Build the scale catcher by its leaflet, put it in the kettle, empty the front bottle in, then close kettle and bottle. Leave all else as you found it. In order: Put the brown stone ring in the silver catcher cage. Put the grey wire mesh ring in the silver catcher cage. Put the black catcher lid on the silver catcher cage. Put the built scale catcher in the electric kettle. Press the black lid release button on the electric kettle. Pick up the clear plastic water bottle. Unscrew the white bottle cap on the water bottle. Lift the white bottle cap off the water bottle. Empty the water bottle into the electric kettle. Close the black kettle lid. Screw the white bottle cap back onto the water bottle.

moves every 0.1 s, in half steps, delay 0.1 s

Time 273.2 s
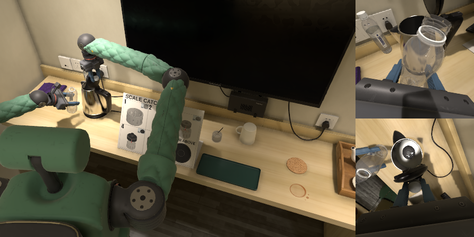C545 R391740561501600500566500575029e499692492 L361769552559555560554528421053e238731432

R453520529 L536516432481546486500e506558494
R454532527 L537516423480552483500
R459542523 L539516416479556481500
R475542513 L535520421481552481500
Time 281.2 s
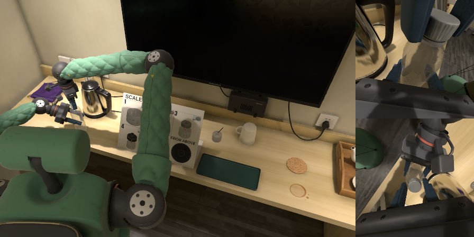C545 R367756526500600500438500579039e484667487 L373781526588547502502500400053e241749430

R501496496500400500500e500540515
R503496499502400501500
R501496496500402500500
R503496497500398500500
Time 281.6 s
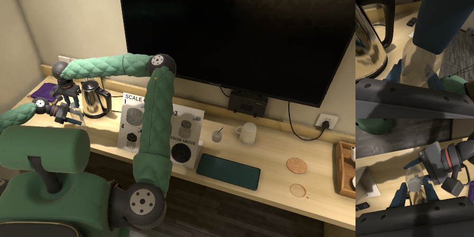C545 R367756526500600500402500520039e486673490 L373781526588547502502500400053e241749430

R501496498500398500500
R503496499500402500500
R501496498500402500500e495534509
R501496498499400502500
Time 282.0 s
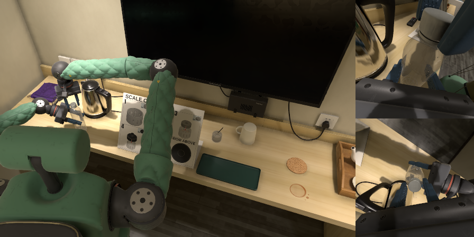C545 R367756526500600500413500451039e487680491 L373781526588547502502500400053e241749430

R503496499499398502500
R505498497500402500500
R503496497500418500500
R501496498500442500500
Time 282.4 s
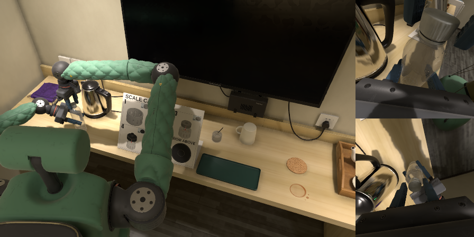C545 R367756526500600500466500406039e489685492 L373781526588547502502500400053e241749430

R501496498500470500500
Re489508503
hold
R501496498500500500461
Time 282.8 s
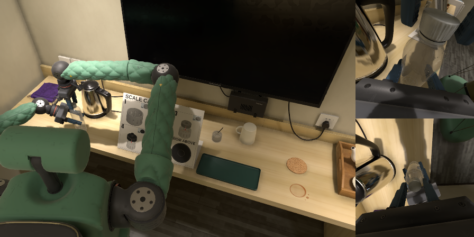C545 R367755526500600500485500401039e489686493 L373781526588547502502500400053e241749430

hold
hold
R503498497
hold
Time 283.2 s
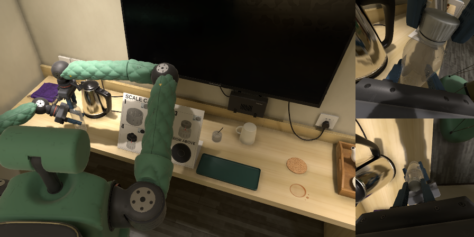C545 R367755526500600499485499401029e488686493 L373781526588547502502500400053e241749430

hold
hold
hold
R503498499500524500500
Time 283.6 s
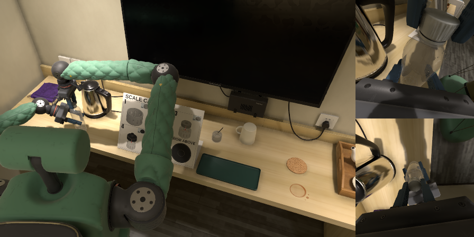C545 R367755526500600500485500401029e489686493 L373781526588547502502500400053e241749430

R503498499500548500500
R503498499500572500500
R503498497500586500500e488488498
R503498497502594501500
